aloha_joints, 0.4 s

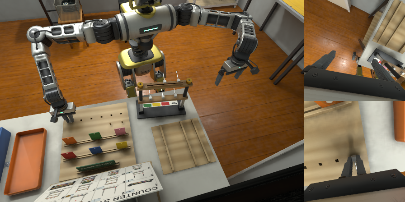R joints 95 110 -123 108 78 -59 12, 240 -528 34, 8 -2 -100, -19 -98 0, 13. L joints 90 57 -77 101 -87 103 -136, 444 278 253, 0 0 -100, 0 -100 0, 110. Torso joints 437. Base. Camera 824 -310 898, -51 24 -83, 39 92 3
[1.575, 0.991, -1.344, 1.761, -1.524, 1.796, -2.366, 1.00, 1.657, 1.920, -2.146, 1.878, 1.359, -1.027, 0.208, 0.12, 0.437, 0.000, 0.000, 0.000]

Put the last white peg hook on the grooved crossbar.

[1.575, 0.991, -1.344, 1.760, -1.524, 1.796, -2.366, 1.00, 1.652, 1.947, -2.065, 1.926, 1.368, -1.107, 0.216, 0.00, 0.437, 0.000, 0.000, 0.000]
